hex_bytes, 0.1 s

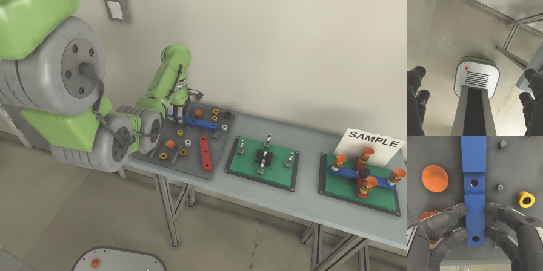R -86 691 727, -1 100 0, -33 0 -94, 19, tips 18 -17 146, 18 18 146, -18 18 146, -18 -17 145. L -432 552 646, 0 100 0, 100 0 2, 126, tips 18 74 147, 18 -74 147, -18 -74 147, -18 74 147. Base. Camera 721, 0 74 67, 100 0 0

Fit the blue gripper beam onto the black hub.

8007FF7FB800800800F73800800800800800800800800800800800800800800800800800800000800800800800800800800800800800800800800800800
